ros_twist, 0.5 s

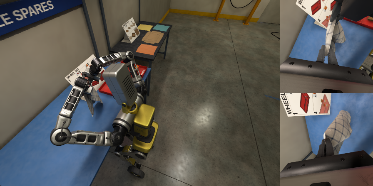R 408 -55 326, 47 18 -86, -82 -27 -50, 3. L 377 45 336, 47 -28 -84, -87 -29 -40, 11. Base. Camera -219 475 1005, 25 -63 -74, -93 -37 0

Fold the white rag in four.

right_twist: {linear: {x: -0.068, y: 0.004, z: -0.026}, angular: {x: 0.00, y: 0.02, z: 0.30}}
right_gripper: {position: 0.002}
left_twist: {linear: {x: -0.097, y: -0.012, z: -0.006}, angular: {x: -0.02, y: 0.04, z: 0.31}}
left_gripper: {position: 0.006}
cmd_vel: {linear: {x: 0.000, y: 0.000}, angular: {z: 0.000}}
